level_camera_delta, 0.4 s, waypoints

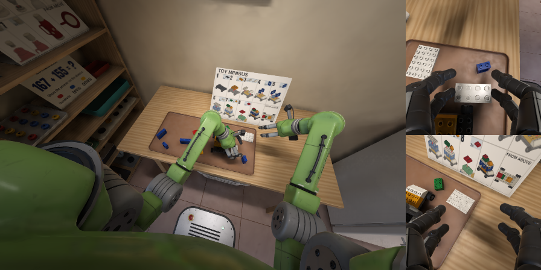R 333 532 398, -16 82 55, 96 0 27, 88, tips 18 -52 147, 18 51 147, -18 51 147, -18 -51 147. L 176 619 334, 57 82 -7, -12 0 -99, 56, tips 18 36 146, 18 -36 146, -18 -38 147, -18 38 147. Base. Head 15 56. Camera 704, 0 83 56, 100 0 0

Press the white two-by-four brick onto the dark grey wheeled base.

R500500500500500500501t500500500i500500500m500500500r500500500 L500500500500500500501t500500500i500500500m500509499r500491500 B484508500
